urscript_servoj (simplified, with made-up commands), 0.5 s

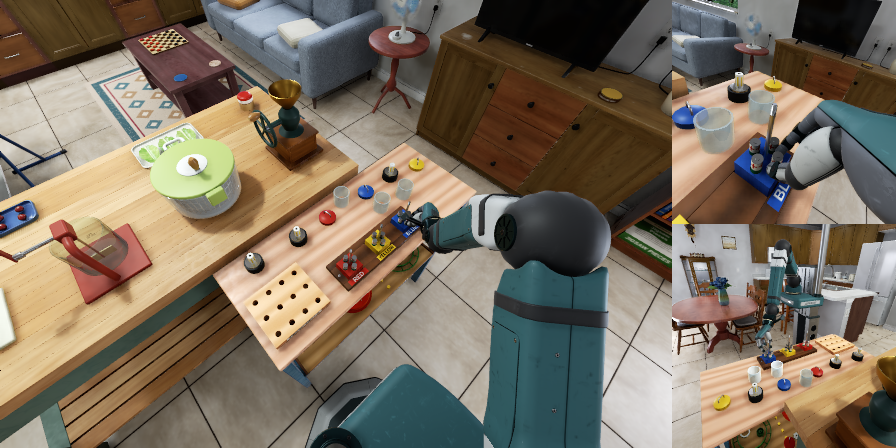R joints -44 50 106 -23 42, 486 460 59, -7 49 -87, 98 21 3, 4, tips 15 33 124, 16 59 125, 7 45 63. Torso joints 726. Base. Head 50 57. Camera -15 227 805, 35 42 -84, 77 -64 0
servoj([-0.7700, 0.8788, 1.8433, -0.4102, 0.7266])
rq_move(245)
set_thumb([0.015, 0.033, 0.124])
set_index([0.016, 0.059, 0.125])
set_middle([0.007, 0.045, 0.063])
set_torso([0.726])
set_base([0.000, 0.000, 0.0000])
set_head([0.8720, 0.9954])

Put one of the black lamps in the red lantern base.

servoj([-0.7704, 0.8001, 1.8729, -0.3617, 0.7269])
rq_move(235)
set_thumb([0.015, 0.031, 0.124])
set_index([0.015, 0.063, 0.125])
set_middle([0.007, 0.043, 0.069])
set_base([0.000, 0.000, -0.0001])
